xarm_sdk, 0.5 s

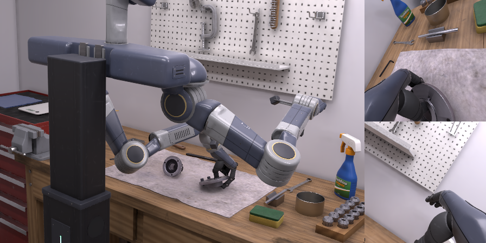R 601 -361 280, 58 21 -79, 79 10 60, 96, tips 15 -12 123, 21 106 124, 4 106 125, -13 107 122, -28 104 102. L 452 -128 20, -12 12 -99, -70 69 17, 3, tips 12 -37 122, 23 -54 124, 6 -56 126, -9 -43 54, -22 -42 51. Base. Camera -932 -956 677, 78 57 -26, 60 -80 4
right.set_servo_cartesian([600.5, -360.8, 279.8, 142.5, -6.5, 102.0])
right.set_gripper_position(850)
right.move_thumb(14.9, -12.1, 123.1)
right.move_index(21.1, 105.7, 124.2)
right.move_middle(4.0, 106.3, 125.3)
right.move_ring(-12.5, 106.7, 121.6)
right.move_little(-28.1, 104.4, 102.2)
left.set_servo_cartesian([451.8, -128.3, 19.7, 170.4, -0.1, -134.8])
left.set_gripper_position(26)
left.move_thumb(12.3, -37.1, 121.9)
left.move_index(22.6, -54.4, 123.8)
left.move_middle(6.1, -55.6, 126.0)
left.move_ring(-9.5, -43.0, 54.5)
left.move_little(-21.8, -41.7, 50.8)
base.move(0.0, 0.0, 0.0)

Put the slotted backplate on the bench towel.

right.set_servo_cartesian([600.0, -360.6, 280.1, 142.5, -6.5, 102.0])
right.move_thumb(14.9, -12.0, 123.1)
left.set_servo_cartesian([451.6, -128.9, 22.3, 170.1, -0.1, -134.8])
left.set_gripper_position(424)
left.move_thumb(14.4, -10.4, 123.6)
left.move_index(23.6, -80.5, 124.9)
left.move_middle(5.9, -81.7, 124.6)
left.move_ring(-9.8, -40.7, 63.4)
left.move_little(-21.8, -40.8, 53.8)
